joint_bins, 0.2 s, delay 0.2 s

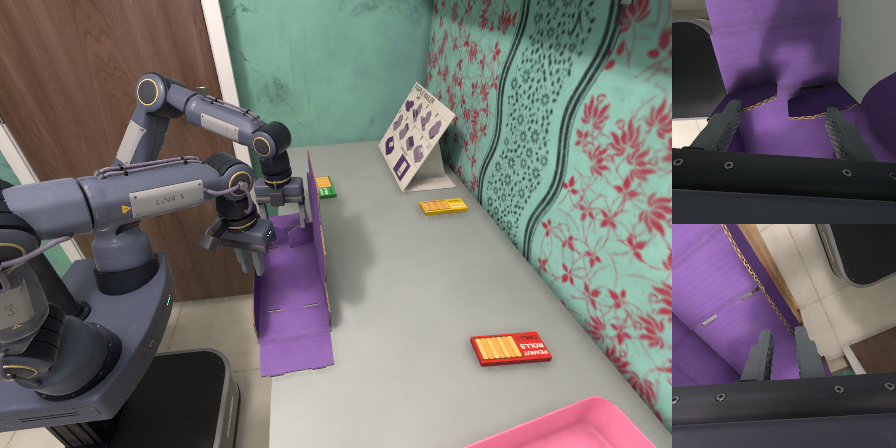R joints -5 28 28 90 -28 75 -27, 452 -77 903, 1 7 -100, -92 39 2, 22. L joints -8 35 17 79 -29 77 -66, 514 110 880, 0 0 -100, 99 -14 0, 83. Torso joints 352. Base. Camera 588 -649 1402, 6 81 -58, 99 -11 -4

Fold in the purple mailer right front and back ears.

139 109 114 146 142 114 169 0 128 128 128 128 128 128 128 194 128 128 128 128
